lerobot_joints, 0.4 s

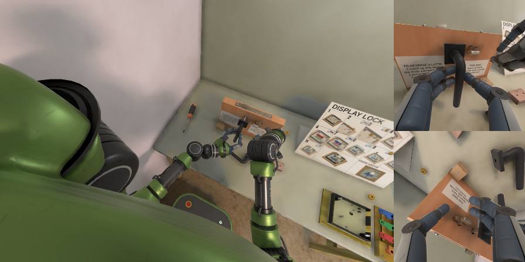R joints -28 -6 123 -48 -70 -107, 534 -94 161, 53 9 -84, -68 64 -36, 36, tips 0 -27 145, 12 26 146, -12 26 146. L joints -15 -20 107 85 -44 7, 505 22 127, 94 -32 -14, -32 -95 1, 11, tips 0 15 144, 12 -13 147, -12 -13 146. Torso joints 637. Base. Camera 90 30 825, 43 22 -88, 46 -89 0
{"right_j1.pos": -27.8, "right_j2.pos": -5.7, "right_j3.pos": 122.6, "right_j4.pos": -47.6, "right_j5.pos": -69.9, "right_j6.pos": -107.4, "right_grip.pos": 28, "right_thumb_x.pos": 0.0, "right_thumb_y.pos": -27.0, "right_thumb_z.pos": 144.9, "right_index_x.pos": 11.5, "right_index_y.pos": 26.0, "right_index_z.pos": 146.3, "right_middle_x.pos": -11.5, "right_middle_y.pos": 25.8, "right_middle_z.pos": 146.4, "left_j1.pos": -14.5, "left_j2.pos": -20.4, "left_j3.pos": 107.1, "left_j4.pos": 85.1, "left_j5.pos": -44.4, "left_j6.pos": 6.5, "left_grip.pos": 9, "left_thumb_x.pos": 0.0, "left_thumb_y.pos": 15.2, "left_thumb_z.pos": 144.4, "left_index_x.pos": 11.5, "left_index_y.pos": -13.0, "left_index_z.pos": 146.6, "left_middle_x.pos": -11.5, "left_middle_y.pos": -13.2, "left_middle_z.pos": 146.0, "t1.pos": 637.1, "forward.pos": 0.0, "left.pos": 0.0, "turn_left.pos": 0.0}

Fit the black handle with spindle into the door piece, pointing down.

{"right_j1.pos": -27.8, "right_j2.pos": -5.7, "right_j3.pos": 122.6, "right_j4.pos": -47.6, "right_j5.pos": -69.9, "right_j6.pos": -107.5, "right_grip.pos": 28, "right_thumb_x.pos": 0.0, "right_thumb_y.pos": -27.1, "right_thumb_z.pos": 144.9, "right_index_x.pos": 11.5, "right_index_y.pos": 26.1, "right_index_z.pos": 146.2, "right_middle_x.pos": -11.5, "right_middle_y.pos": 25.9, "right_middle_z.pos": 146.3, "left_j1.pos": -14.1, "left_j2.pos": -19.6, "left_j3.pos": 106.7, "left_j4.pos": 84.9, "left_j5.pos": -44.8, "left_j6.pos": 6.9, "left_grip.pos": 0, "left_thumb_x.pos": 0.0, "left_thumb_y.pos": -13.4, "left_thumb_z.pos": 128.8, "left_index_x.pos": 11.5, "left_index_y.pos": 13.2, "left_index_z.pos": 133.6, "left_middle_x.pos": -11.5, "left_middle_y.pos": 11.2, "left_middle_z.pos": 133.5, "t1.pos": 637.1, "forward.pos": -0.1, "left.pos": 0.0, "turn_left.pos": 0.0}
